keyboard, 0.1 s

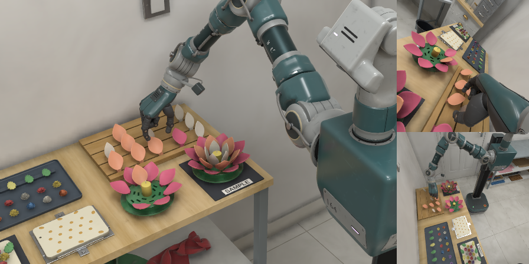R -161 953 1377, -3 100 6, -86 0 -52, 31, tips 15 15 124, 15 79 125, 6 43 74, -10 40 66, -22 39 59. Base. Camera 1035, -3 57 82, 100 5 0

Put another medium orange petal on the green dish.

> a1 f1 w1 j1
